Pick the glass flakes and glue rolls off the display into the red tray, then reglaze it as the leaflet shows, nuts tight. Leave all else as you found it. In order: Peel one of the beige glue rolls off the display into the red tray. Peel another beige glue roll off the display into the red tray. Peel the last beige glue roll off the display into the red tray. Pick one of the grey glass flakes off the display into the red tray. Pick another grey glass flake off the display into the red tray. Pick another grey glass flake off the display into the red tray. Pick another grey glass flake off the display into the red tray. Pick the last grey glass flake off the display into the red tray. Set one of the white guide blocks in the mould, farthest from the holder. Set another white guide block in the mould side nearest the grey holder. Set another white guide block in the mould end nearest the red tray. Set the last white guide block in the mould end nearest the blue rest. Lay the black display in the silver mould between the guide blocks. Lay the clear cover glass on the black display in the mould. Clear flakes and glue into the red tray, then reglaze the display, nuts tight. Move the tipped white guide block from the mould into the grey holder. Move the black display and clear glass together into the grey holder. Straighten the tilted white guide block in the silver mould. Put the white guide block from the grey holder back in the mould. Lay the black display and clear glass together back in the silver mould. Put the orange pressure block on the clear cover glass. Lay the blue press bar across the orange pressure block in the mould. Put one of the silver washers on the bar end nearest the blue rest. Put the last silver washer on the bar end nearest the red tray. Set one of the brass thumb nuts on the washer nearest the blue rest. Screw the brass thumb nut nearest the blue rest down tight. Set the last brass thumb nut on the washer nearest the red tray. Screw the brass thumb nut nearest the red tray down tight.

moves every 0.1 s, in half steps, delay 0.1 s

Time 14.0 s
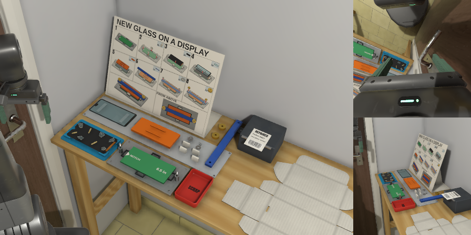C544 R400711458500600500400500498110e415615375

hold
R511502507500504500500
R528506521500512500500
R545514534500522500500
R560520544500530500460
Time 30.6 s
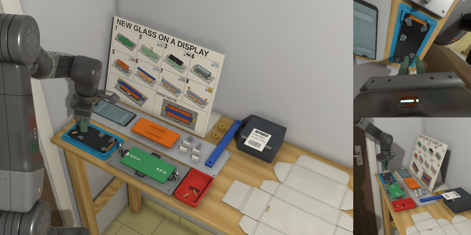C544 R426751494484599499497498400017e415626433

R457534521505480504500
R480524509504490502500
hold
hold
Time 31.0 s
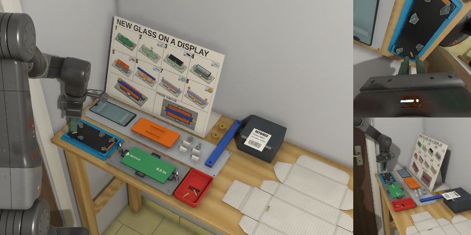C544 R420756497482598499507500400017e413629437

hold
R499510498
R497522499
R496526500
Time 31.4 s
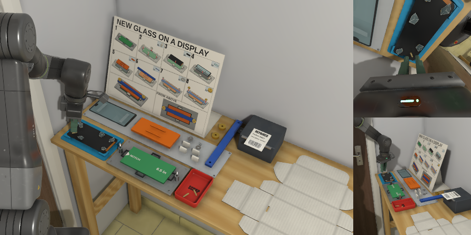C544 R420758497482598499506500400017e413630439

R496522500
R496514498
R498508497
hold
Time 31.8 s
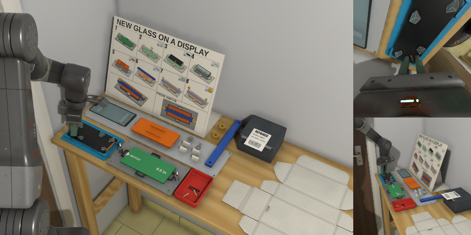C544 R419762497482598499506500400017e412631442

hold
R500498500498500501483
hold
hold
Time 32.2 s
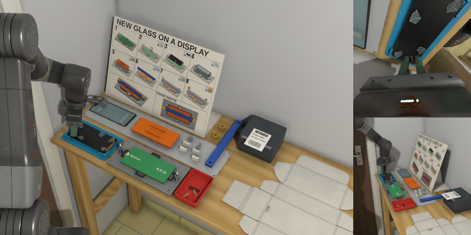C544 R419762497482598498506499400017e413632442

hold
hold
R501500497
hold
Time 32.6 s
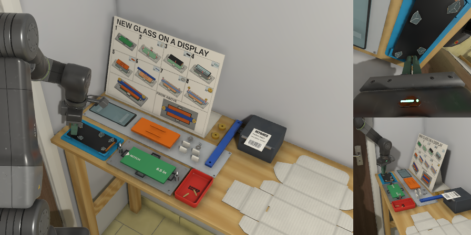C544 R419762497482598498506499400003e413632442

hold
R507476496
R517454493
R543442482
R568446470
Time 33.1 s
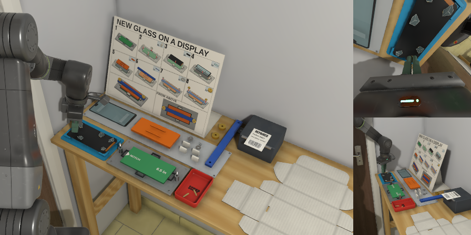C544 R422756496482598498506500400003e415628436

R582462459
R588482453
R592494451
R594498450
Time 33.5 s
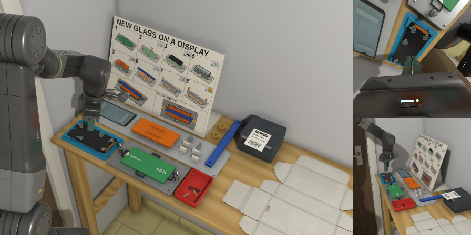C544 R440749487481598499506500400003e423625429

R592500451
R592500451
R592500451
R592498451
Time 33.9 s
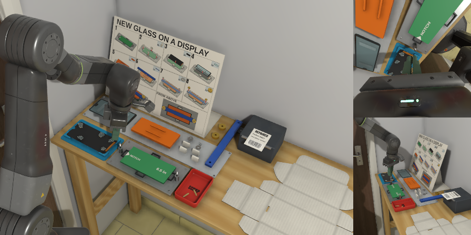C544 R461749477481598499506500400003e432625426

R592498451
R592500451
R592500451
R590500452
